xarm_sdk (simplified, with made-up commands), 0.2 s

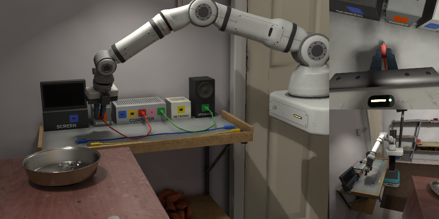R 781 -254 65, 11 -38 -92, -96 -28 0, 11. Base. Camera 921 1328 442, -23 -95 -22, -97 25 -3
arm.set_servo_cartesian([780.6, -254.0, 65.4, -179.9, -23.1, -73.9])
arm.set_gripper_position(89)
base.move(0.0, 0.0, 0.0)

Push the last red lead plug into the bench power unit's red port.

arm.set_servo_cartesian([764.9, -265.9, 64.4, -180.0, -23.3, -85.7])
arm.set_gripper_position(4)
base.move(-0.2, 0.0, 0.0)
